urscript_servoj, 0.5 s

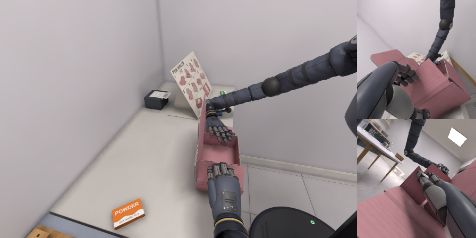R joints 42 30 -52 49 127 -94 -115, 476 -153 -8, -19 60 -78, -33 71 62, 29, tips 55 104 74, 27 143 97, 4 153 102, -18 145 97, -41 128 78. L joints 6 34 -8 101 111 -68 -82, 454 144 104, 22 -66 -72, -5 73 -68, 64, tips 15 -7 124, 21 -86 126, 4 -87 125, -13 -87 122, -27 -89 109. Torso joints 684. Base. Camera 474 461 543, 25 -79 -56, -96 -28 -4
servoj([0.7354, 0.5306, -0.9145, 0.8542, 2.2139, -1.6426, -2.0111]) # right
rq_move(178) # right
set_thumb([0.055, 0.104, 0.074]) # right
set_index([0.027, 0.143, 0.097]) # right
set_middle([0.004, 0.153, 0.102]) # right
set_ring([-0.018, 0.145, 0.097]) # right
set_little([-0.041, 0.128, 0.078]) # right
servoj([0.1086, 0.5965, -0.1394, 1.7597, 1.9288, -1.1849, -1.4257]) # left
rq_move(85) # left
set_thumb([0.015, -0.007, 0.124]) # left
set_index([0.021, -0.086, 0.126]) # left
set_middle([0.004, -0.087, 0.125]) # left
set_ring([-0.013, -0.087, 0.122]) # left
set_little([-0.027, -0.089, 0.109]) # left
set_torso([0.684])
set_base([0.000, 0.000, 0.0000])

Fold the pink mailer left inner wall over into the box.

servoj([0.7385, 0.5218, -0.9218, 0.8357, 2.2061, -1.6440, -2.0067]) # right
rq_move(180) # right
set_thumb([0.055, 0.104, 0.075]) # right
set_index([0.027, 0.142, 0.098]) # right
set_little([-0.042, 0.127, 0.077]) # right
servoj([0.2716, 0.6043, -0.4016, 1.8968, 1.5158, -1.0868, -1.0792]) # left
set_index([0.021, -0.087, 0.125]) # left
set_middle([0.004, -0.086, 0.125]) # left
set_little([-0.027, -0.088, 0.109]) # left
set_base([0.000, 0.000, -0.0002])
